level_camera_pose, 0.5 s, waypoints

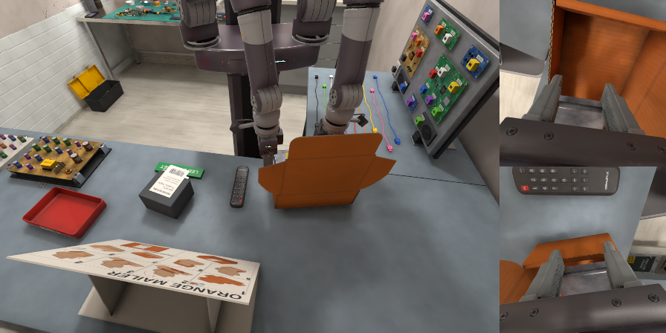R 45 543 504, 4 100 -1, -7 1 100, 55. L 223 543 516, -4 100 1, 8 1 -100, 55. Base. Camera 659, -1 75 66, 100 2 0
R511636376504600499493501600055 L556636379496600501508501400055 B500500500

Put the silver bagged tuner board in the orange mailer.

R512635376505600500493501600055 L555636379495600500507501400055 B506518498
